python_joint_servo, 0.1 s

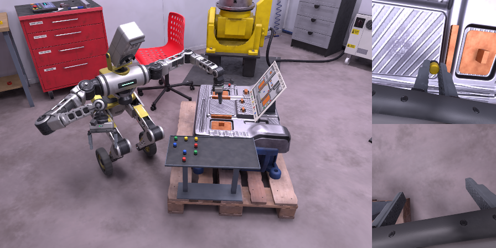R joints 63 64 -52 135 63 -109 89, 388 -283 613, 39 -23 -89, -50 -87 0, 110. L joints 79 105 -84 102 87 -79 40, 301 570 548, 10 9 -99, 68 -73 0, 17. Torso joints 13. Base. Camera 1522 -571 1505, -67 47 -57, 58 82 -1
right.servo_j([1.101, 1.112, -0.906, 2.363, 1.102, -1.910, 1.548])
right.gripper.move(0.110)
left.servo_j([1.382, 1.832, -1.466, 1.776, 1.516, -1.375, 0.705])
left.gripper.move(0.017)
torso.move(0.013)
base.move(0.000, 0.000, 0.000)

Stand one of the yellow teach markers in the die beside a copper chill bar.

right.servo_j([1.100, 1.112, -0.907, 2.363, 1.100, -1.909, 1.549])
left.servo_j([1.405, 1.858, -1.495, 1.627, 1.535, -1.367, 0.606])
left.gripper.move(0.000)
